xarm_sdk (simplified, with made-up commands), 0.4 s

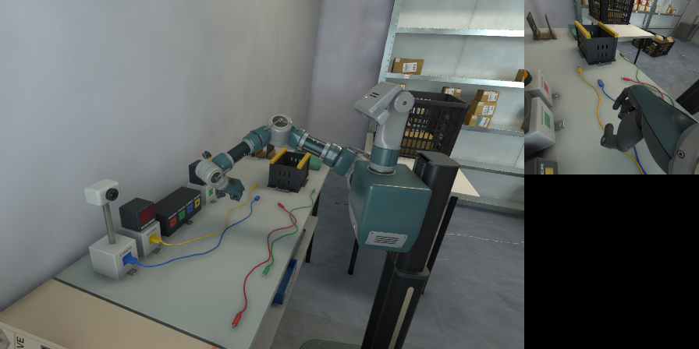R 551 -191 89, 24 -42 -87, -85 -53 2, 18, tips 17 24 106, 17 70 108, 6 43 74, -10 40 66, -21 39 59. Base. Camera 326 812 630, 9 -92 -39, -99 -12 5
arm.set_servo_cartesian([550.9, -191.2, 89.4, 178.9, -28.9, -57.8])
arm.set_gripper_position(157)
arm.move_thumb(17.1, 23.9, 106.1)
arm.move_index(16.8, 70.3, 107.9)
arm.move_middle(6.4, 43.0, 73.9)
arm.move_ring(-10.1, 40.3, 66.0)
arm.move_little(-21.2, 39.2, 59.2)
base.move(0.0, 0.0, 0.0)

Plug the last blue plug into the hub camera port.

arm.set_servo_cartesian([517.9, -242.0, 74.3, 179.5, -28.8, -75.8])
arm.set_gripper_position(160)
arm.move_thumb(17.0, 23.9, 106.9)
arm.move_index(17.0, 69.8, 107.8)
arm.move_middle(6.5, 43.1, 74.1)
arm.move_ring(-10.1, 40.4, 65.9)
arm.move_little(-20.9, 39.3, 59.2)
base.move(0.0, 0.2, 0.0)
